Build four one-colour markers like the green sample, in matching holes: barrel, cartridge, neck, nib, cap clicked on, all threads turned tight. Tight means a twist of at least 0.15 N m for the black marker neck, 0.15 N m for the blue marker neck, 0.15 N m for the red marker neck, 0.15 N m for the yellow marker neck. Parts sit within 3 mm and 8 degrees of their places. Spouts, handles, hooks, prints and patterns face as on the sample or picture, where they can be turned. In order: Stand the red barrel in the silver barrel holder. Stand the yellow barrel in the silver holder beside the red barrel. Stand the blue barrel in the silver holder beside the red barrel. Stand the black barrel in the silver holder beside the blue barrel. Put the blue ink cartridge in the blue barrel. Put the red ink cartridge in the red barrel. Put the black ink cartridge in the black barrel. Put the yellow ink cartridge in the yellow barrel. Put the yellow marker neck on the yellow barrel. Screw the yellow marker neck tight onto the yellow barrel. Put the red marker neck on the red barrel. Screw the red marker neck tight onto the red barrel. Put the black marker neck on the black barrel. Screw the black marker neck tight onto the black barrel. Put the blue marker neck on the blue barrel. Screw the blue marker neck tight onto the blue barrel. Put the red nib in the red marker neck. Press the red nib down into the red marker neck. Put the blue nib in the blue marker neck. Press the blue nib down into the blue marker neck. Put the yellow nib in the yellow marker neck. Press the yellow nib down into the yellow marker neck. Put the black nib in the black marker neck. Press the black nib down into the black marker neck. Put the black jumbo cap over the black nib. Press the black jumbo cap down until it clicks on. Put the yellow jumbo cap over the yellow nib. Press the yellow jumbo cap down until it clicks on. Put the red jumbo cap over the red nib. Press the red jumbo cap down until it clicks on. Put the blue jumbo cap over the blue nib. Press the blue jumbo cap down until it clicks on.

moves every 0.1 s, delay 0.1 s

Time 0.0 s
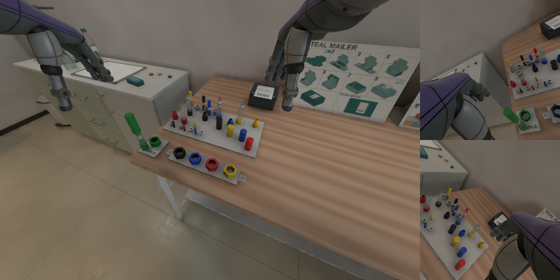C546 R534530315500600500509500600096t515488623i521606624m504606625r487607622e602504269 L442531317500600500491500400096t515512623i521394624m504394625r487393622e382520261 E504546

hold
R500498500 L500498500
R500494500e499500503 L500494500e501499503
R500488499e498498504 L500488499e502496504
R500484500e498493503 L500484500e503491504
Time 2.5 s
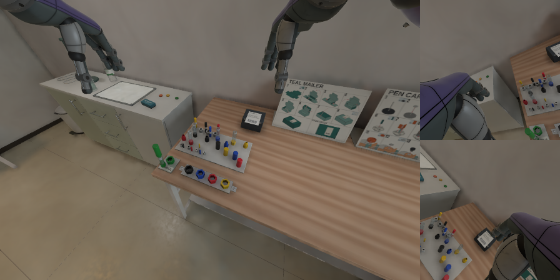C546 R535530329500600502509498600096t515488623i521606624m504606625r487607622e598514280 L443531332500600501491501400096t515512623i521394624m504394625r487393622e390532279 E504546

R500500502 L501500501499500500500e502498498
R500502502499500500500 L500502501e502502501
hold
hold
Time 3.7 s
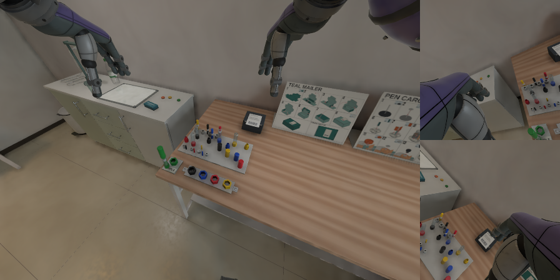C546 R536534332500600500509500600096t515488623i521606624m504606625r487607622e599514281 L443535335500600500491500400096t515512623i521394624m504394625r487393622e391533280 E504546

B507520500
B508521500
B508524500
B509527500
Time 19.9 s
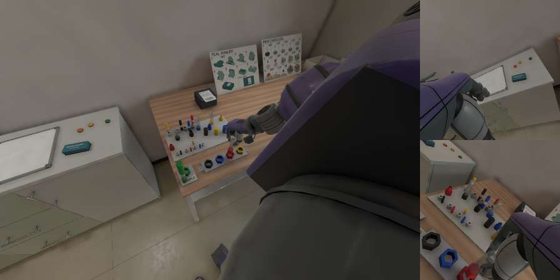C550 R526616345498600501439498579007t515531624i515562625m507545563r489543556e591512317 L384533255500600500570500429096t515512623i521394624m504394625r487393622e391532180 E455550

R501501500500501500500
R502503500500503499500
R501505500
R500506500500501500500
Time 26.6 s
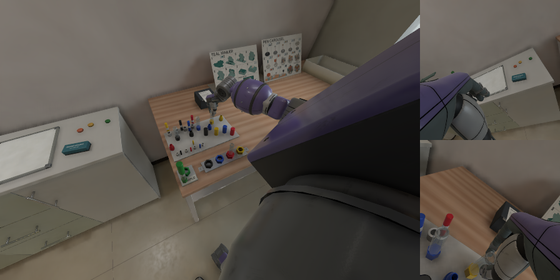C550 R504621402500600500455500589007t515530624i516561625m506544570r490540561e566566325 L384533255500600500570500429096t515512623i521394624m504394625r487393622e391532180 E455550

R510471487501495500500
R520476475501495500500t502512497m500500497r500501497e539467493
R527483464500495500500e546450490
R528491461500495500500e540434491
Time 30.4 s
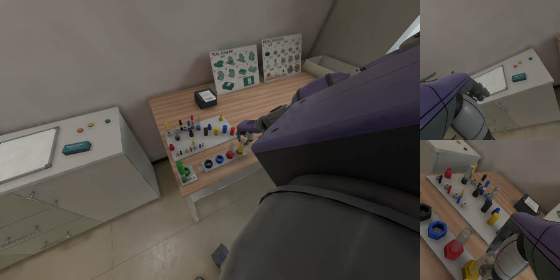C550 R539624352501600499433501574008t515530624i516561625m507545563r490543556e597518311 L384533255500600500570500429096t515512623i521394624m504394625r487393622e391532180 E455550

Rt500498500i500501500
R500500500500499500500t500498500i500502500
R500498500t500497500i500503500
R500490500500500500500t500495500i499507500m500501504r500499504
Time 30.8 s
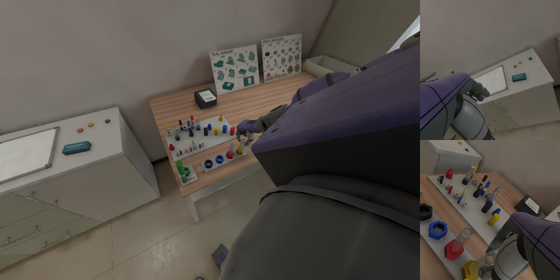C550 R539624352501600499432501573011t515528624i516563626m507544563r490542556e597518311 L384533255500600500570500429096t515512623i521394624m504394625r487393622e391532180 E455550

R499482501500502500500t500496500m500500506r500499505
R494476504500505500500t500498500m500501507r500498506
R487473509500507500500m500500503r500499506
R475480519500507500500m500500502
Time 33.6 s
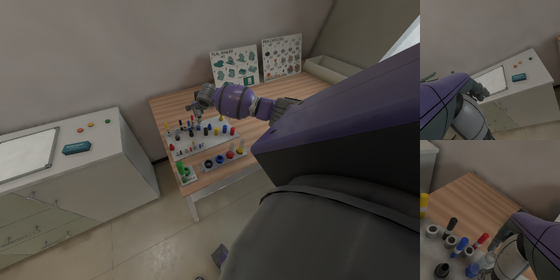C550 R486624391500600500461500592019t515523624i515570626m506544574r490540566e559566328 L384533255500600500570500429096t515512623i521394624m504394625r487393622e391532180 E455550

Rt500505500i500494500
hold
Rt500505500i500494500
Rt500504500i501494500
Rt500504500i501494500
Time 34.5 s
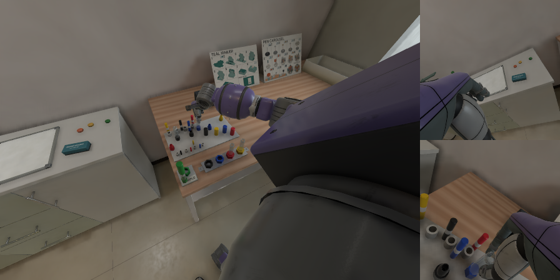C550 R486624391500600500461500592009t515529625i516562626m506544574r490540566e559566328 L384533255500600500570500429096t515512623i521394624m504394625r487393622e391532180 E455550

Ri502488496
R500496500501499500500t501514496i502487496m500500497r500500497
R500487500501497500500m500500497r500500497
R501477499500495500500m500500497
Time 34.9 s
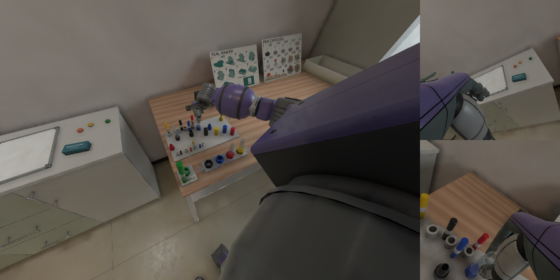C550 R486623391500600500461500592007t515530624i516561625m507544571r490540562e559566328 L384533255500600500570500429096t515512623i521394624m504394625r487393622e391532180 E455550

R502470497500493500500m500500497r500501497
R506471488500492500500
R513479475500491500500m500500497r500501497
R520490465500491500500
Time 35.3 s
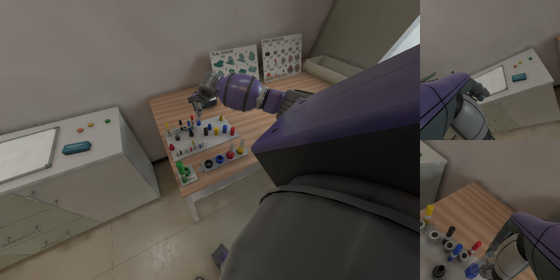C550 R487612388500600501452499588007t515530624i515561625m507544567r490541559e565560329 L384533255500600500570500429096t515512623i521394624m504394625r487393622e391532180 E455550

R523498458500491501500m500500497r500501498
R524503455500491501500
R524506455500491500500
R525507453499491500500t502514496m500501498r500501499
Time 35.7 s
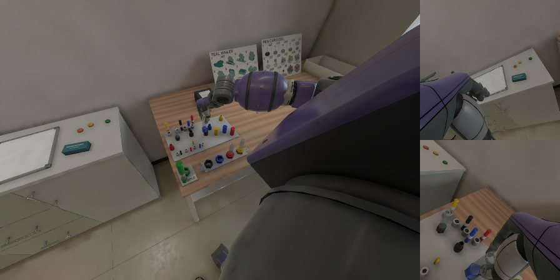C550 R496610371499600502440498580007t515530624i515561625m507544564r490542556e581548324 L384533255500600500570500429096t515512623i521394624m504394625r487393622e391532180 E455550

R525507454499491500500
R524507455499491500500
R523508456499491500500
R518508465499492501500e506476493
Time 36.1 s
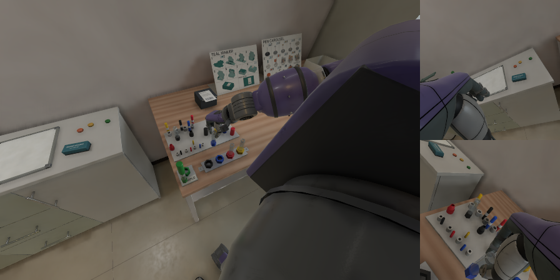C550 R506612353499600503431498572008t515530624i515561626m507545562r490543555e589527321 L384533255500600500570500429096t515512623i521394624m504394625r487393622e391532180 E455550

R513508476499494500500
R508506486499496500500
hold
hold
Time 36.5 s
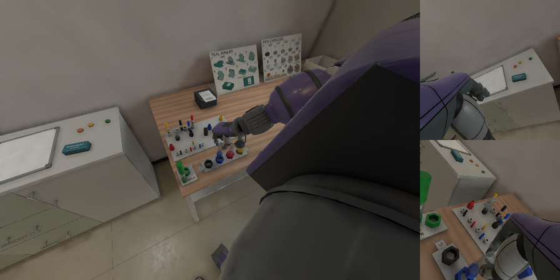C550 R513616339498600502423498564008t515530624i515561626m507545562r490543555e590520319 L384533256500600500570500429096t515512623i521394624m504394625r487393622e391532180 E455550

hold
hold
R500502500500502499500
R499504501499507498500
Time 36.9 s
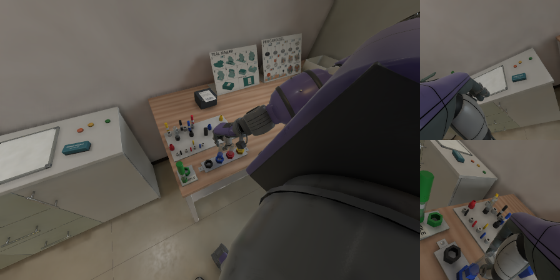C550 R513616339498600501423498564008t515530624i515561626m507545562r490543555e591520319 L384533256500600500570500429096t515512623i521394624m504394625r487393622e391532180 E455550

R499505501499508499500
R500505501
R500505500
R500506500
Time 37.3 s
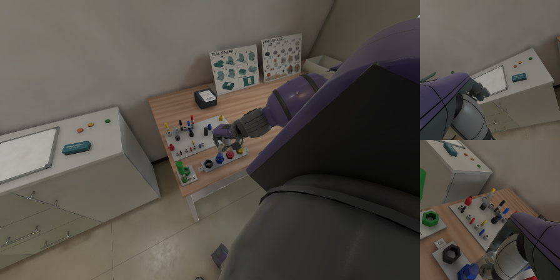C550 R513618339500600500429500570008t515530624i515561626m507545562r490543555e590524319 L384533255500600500570500429096t515512623i521394624m504394625r487393622e391532180 E455550

R500506500
R500505500
R500505500
R500505500
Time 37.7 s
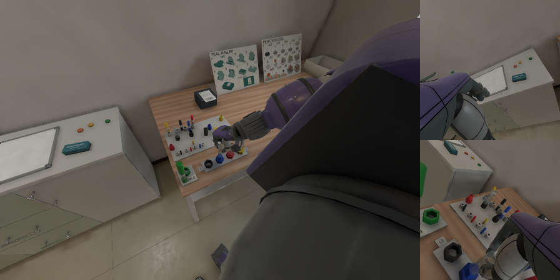C550 R513620339500600500429500570008t515530624i515561626m507545562r490543555e590526320 L384533255500600500570500429096t515512623i521394624m504394625r487393622e391532180 E455550

R500505500
R500505500
R500506500
R500506500
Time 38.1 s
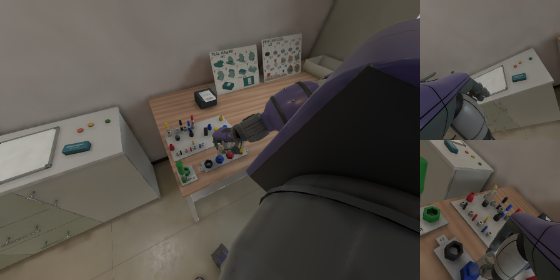C550 R513622339500600500429500570008t515530624i515561626m507545562r490543555e590528320 L384533255500600500570500429096t515512623i521394624m504394625r487393622e391532180 E455550

R500504500
hold
hold
Rt501507498i501494498
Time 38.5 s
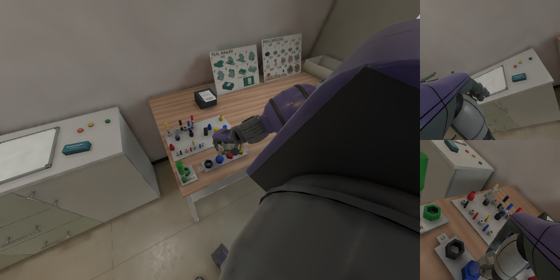C550 R513624339500600500429499570008t515530624i515561626m507545562r490543555e590529320 L384533256500600500570500429096t515512623i521394624m504394625r487393622e391532180 E455550

Rt500499500i500499500
R500500500500499500500i500501500
Rt500499500i500501500
R500500501500499500500t500498500i500502500
R500498501t500497500i499503500
R500490500500498500500t500493500i499508500m500499504r500498504
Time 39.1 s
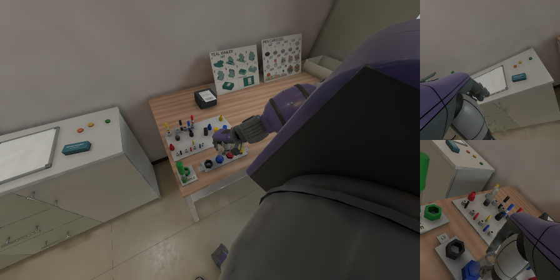C550 R513624339500600500428500569011t515528624i515563626m507545562r490543555e590529320 L384533255500600500570500429096t515512623i521394624m504394625r487393622e391532180 E455550

R499481500500497500500t500495500i500507500r500499505
R496473502500496500500t500498500m500499508r500499505
R490469506500494500500r500499506
R478478513500494499500m499500506r500499505
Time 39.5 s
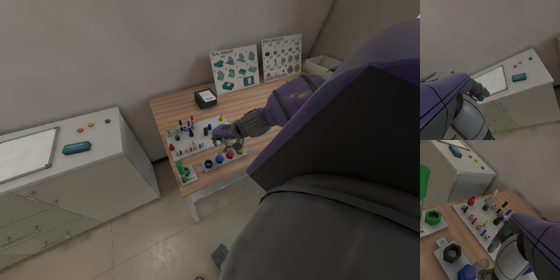C550 R512617340500600500425499566020t515523624i515570626m507544567r490542560e590523319 L384533255500600500570500429096t515512623i521394624m504394625r487393622e391532180 E455550

R466492520500494499500m499499504r500499504
R459501526500495500500m500500502
R455503529500495501500m500500502r500500501
R454503528500494500500r500500501e469565508
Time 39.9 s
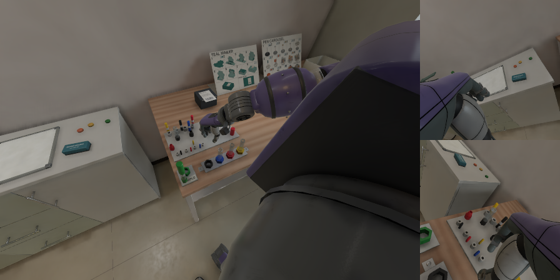C550 R501611347501600501420500560019t515523624i515571626m506543573r490540565e587536322 L384533256500600500570500429096t515512623i521394624m504394625r487393622e391532180 E455550

R453503527501494500500
R451503528501494500500
R453504527500494500500
R455503527501494500500
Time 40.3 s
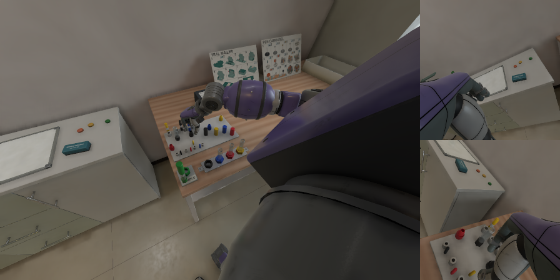C550 R478613361500600500415500552019t515523624i515571626m506543574r490540566e570560326 L383533256500600500570500429096t515512623i521394624m504394625r487393622e391532180 E455550

R460504524501494500500
R470507518501496500500
R482509512502497500500
R492506506
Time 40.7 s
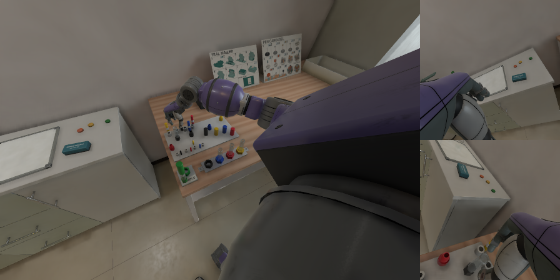C550 R461615371501600499410501544019t515523624i515571626m506543574r490540566e550568330 L383533256500600500570500429096t515512623i521394624m504394625r487393622e391532180 E455550

hold
hold
hold
R501507501
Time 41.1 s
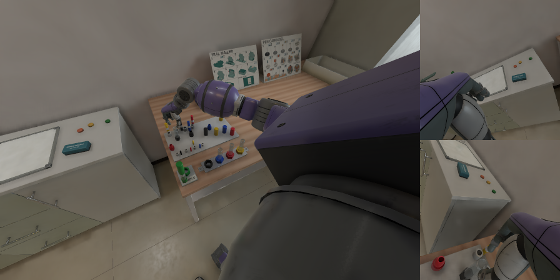C550 R458616372500600501410500543019t515523624i515571626m506543574r490540566e547568330 L383533256500600500570500429096t515512623i521394624m504394625r487393622e391532180 E455550

R501513501499500500500
R501515500
R500514500
R500512500
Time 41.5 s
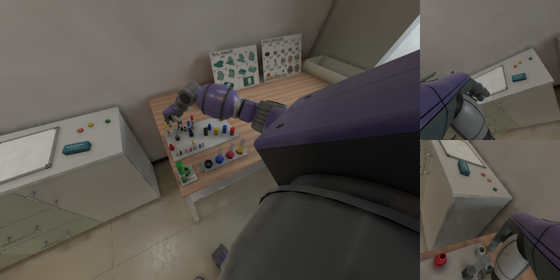C550 R459621373500600500410500543019t515523624i515571626m506543574r490540566e546570329 L383533256500600500570500429096t515512623i521394624m504394625r487393622e391532180 E455550

R500508500
R500504500
hold
hold
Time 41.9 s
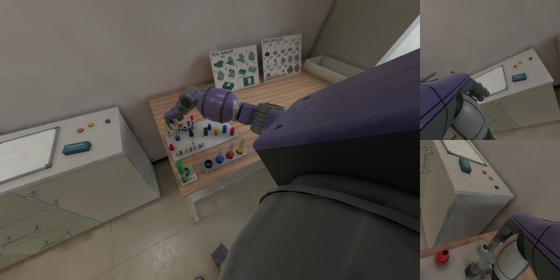C550 R459624373500600500410500543019t515523624i515571626m506543574r490540566e546571328 L383533256500600500570500429096t515512623i521394624m504394625r487393622e391532180 E455550

hold
Rt501505500i500493500
hold
Rt500505500i500493500
Rt500504500i501493499
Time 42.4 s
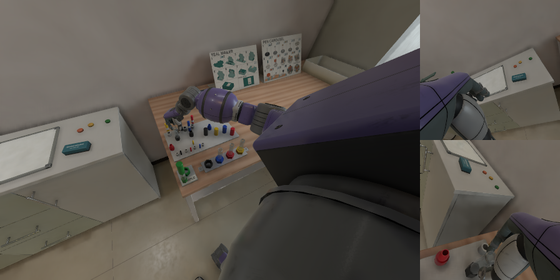C550 R459624373500600500410500543012t515527624i515565626m506543574r490540566e546571328 L383533256500600500570500429096t515512623i521394624m504394625r487393622e391532180 E455550

Rt499504500i500493500
Rt500504500i500496500
Rt500504499i500496499
Rt501509497i501491496m500500497r500500497
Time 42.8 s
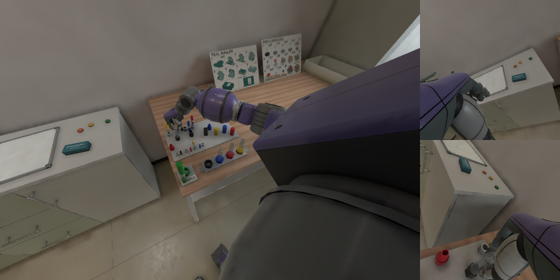C550 R459624373500600500410500543009t515529625i515562626m506544574r490540566e546571328 L383533256500600500570500429096t515512623i521394624m504394625r487393622e391532180 E455550

Rt501513496i502487495
Rm500500497r500500497
R500495500500501500500t501514496i502487496m500500497r500500497
R501486500500503500500m500500497r500500497
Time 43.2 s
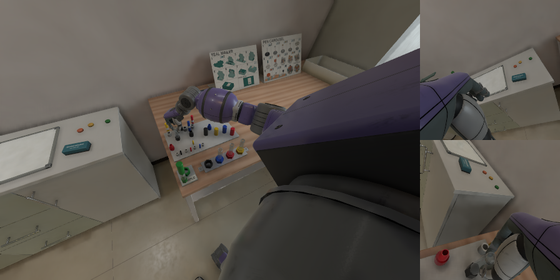C550 R459624373500600500410501543007t515530624i516560625m506544571r490540563e546571328 L383533256500600500570500429096t515512623i521394624m504394625r487393622e391532180 E455550

R506479494500506501500m500500497r500500497
R515476485500508501500
R526480476500509500500m500500497r500501497
R534486468500509500500
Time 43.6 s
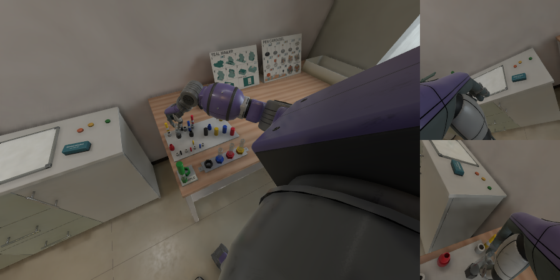C550 R462616370499600500414499550007t515530624i515561625m506544568r490540560e552569328 L383533256500600500570500429096t515512623i521394624m504394625r487393622e391532180 E455550

R538492464500509500500e546482493
R540496462500509500500m500500497r500501498
R539498463500509500500
R540499462500509500500
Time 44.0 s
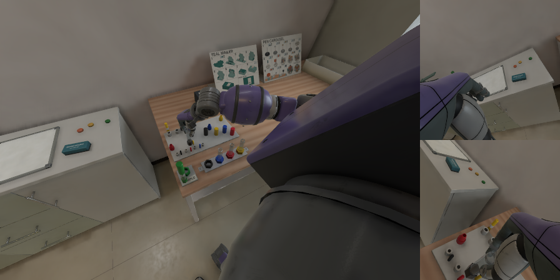C550 R480612352499600501423498564007t515530624i515561625m506544565r490542557e572561325 L384533256500600500570500429096t515512623i521394624m504394625r487393622e391532180 E455550

R538501464499509500500m500501498r500501499
R537504465499509500500
R530508471500508500500
R518512482500506500500
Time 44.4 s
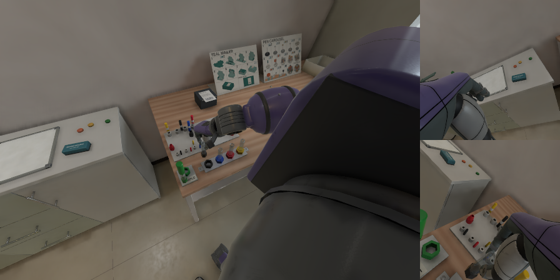C550 R496612336499600502432498573008t515530624i515561625m506545563r490543555e586546321 L384533256500600500570500429096t515512623i521394624m504394625r487393622e391532180 E455550

R509511491499504500500
hold
hold
hold
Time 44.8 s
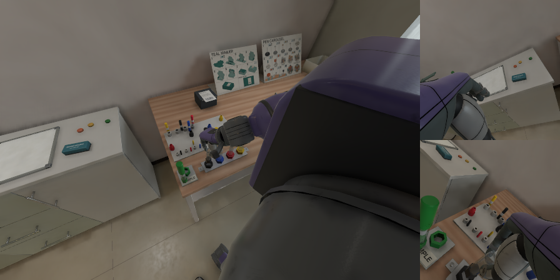C550 R500616333498600502436498577008t515530624i515561625m506545563r490543555e588543320 L384533256500600500570500429096t515512623i521394624m504394625r487393622e391532180 E455550

R500502501499501499500
R499504502499502498500
R499505502499501498500
R500506500
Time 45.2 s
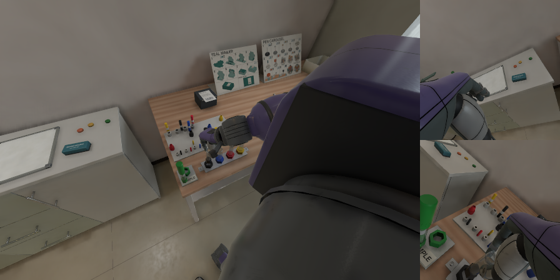C550 R500617333500600500437500578008t515530624i515561625m506545563r490543555e588545320 L384533256500600500570500429096t515512623i521394624m504394625r487393622e391532180 E455550

R500506500
R500506500
R500505500
R500505500
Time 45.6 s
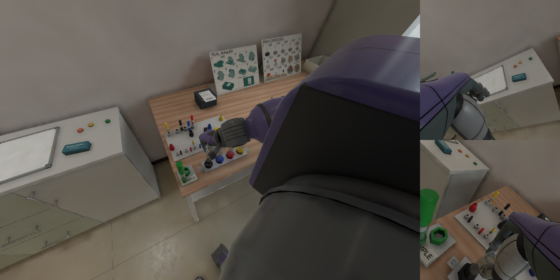C550 R500619333501600500437501578008t515530624i515561625m506545563r490543555e587548319 L384533256500600500570500429096t515512623i521394624m504394625r487393622e391532180 E455550

R500505500
R500506500
R500506500
R500505500t502513497
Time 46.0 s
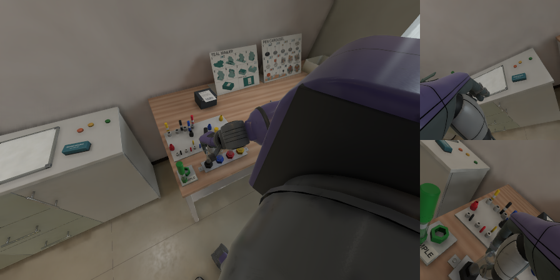C550 R500622333501600500437501578008t515530624i515561625m506545563r490543555e587550319 L384533256500600500570500429096t515512623i521394624m504394625r487393622e391532180 E455550

R500505500
R500505500
R500504500
hold
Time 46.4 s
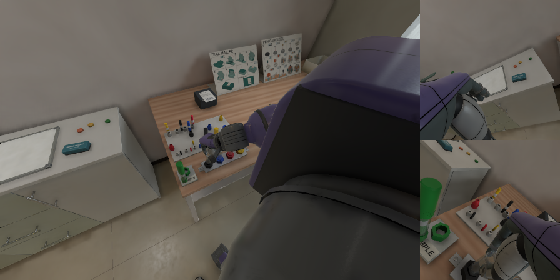C550 R500624333501600500437500578008t515530624i515561625m506545563r490543555e587551318 L384533256500600500570500429096t515512623i521394624m504394625r487393622e391532180 E455550

R500501500
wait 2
Rt501507498i501493498
R500500500t500501500i500499500
R500500500500499500500t500499500i500501500
Rt500498500i500501500
R500500500500499500500t500498500i500502500
